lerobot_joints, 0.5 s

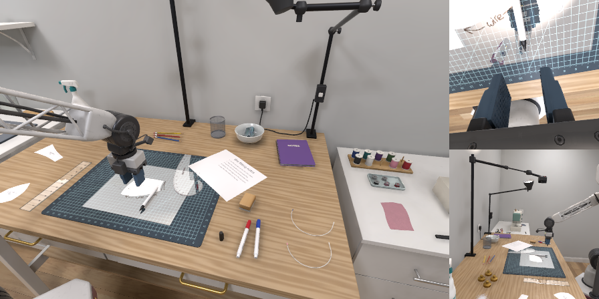R joints -30 -41 54 111 0 56 -13, 408 227 142, 0 0 -100, 69 -73 0, 36. Camera 384 -425 624, 41 73 -55, 86 -51 -3
{"j1.pos": -30.3, "j2.pos": -40.6, "j3.pos": 53.7, "j4.pos": 110.8, "j5.pos": 0.0, "j6.pos": 55.9, "j7.pos": -13.1, "grip.pos": 39}

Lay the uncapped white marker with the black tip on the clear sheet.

{"j1.pos": -30.1, "j2.pos": -41.2, "j3.pos": 52.9, "j4.pos": 111.2, "j5.pos": 0.0, "j6.pos": 57.1, "j7.pos": -13.3, "grip.pos": 39}
